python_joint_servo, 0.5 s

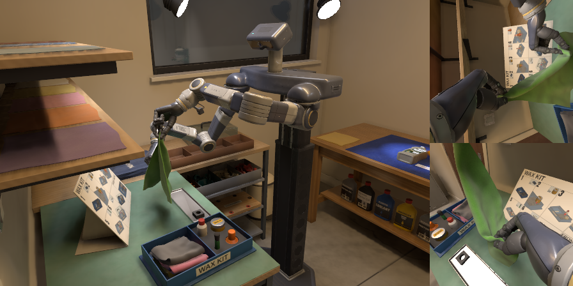R joints 43 37 -39 88 63 -84 3, 526 -159 996, -19 55 -82, 95 31 -1, 0, tips 17 35 125, 24 49 125, 6 48 125, -10 42 57, -22 41 51. L joints 9 107 -85 89 55 -75 14, 566 -47 1202, 59 39 -71, -55 84 0, 0, tips 14 -38 125, 24 -49 125, 4 -47 126, -10 -43 56, -22 -42 51. Torso joints 637. Base. Camera 955 988 1576, -49 -80 -35, -85 53 -3
right.servo_j([0.747, 0.652, -0.680, 1.535, 1.104, -1.462, 0.048])
right.gripper.move(0.000)
right.move_thumb(0.017, 0.035, 0.125)
right.move_index(0.024, 0.049, 0.125)
right.move_middle(0.006, 0.048, 0.125)
right.move_ring(-0.010, 0.042, 0.057)
right.move_little(-0.022, 0.041, 0.051)
left.servo_j([0.154, 1.866, -1.492, 1.549, 0.955, -1.301, 0.249])
left.gripper.move(0.000)
left.move_thumb(0.014, -0.038, 0.125)
left.move_index(0.024, -0.049, 0.125)
left.move_middle(0.004, -0.047, 0.126)
left.move_ring(-0.010, -0.043, 0.056)
left.move_little(-0.022, -0.042, 0.051)
torso.move(0.637)
base.move(0.000, 0.000, 0.000)

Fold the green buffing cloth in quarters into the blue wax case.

right.gripper.move(0.041)
right.move_thumb(0.015, 0.019, 0.125)
right.move_index(0.023, 0.075, 0.125)
right.move_middle(0.007, 0.075, 0.126)
right.move_ring(-0.010, 0.040, 0.065)
right.move_little(-0.021, 0.040, 0.059)
left.move_thumb(0.017, -0.056, 0.119)
left.move_index(0.021, -0.041, 0.122)
left.move_middle(0.005, -0.039, 0.122)
left.move_ring(-0.011, -0.043, 0.056)
left.move_little(-0.021, -0.041, 0.052)
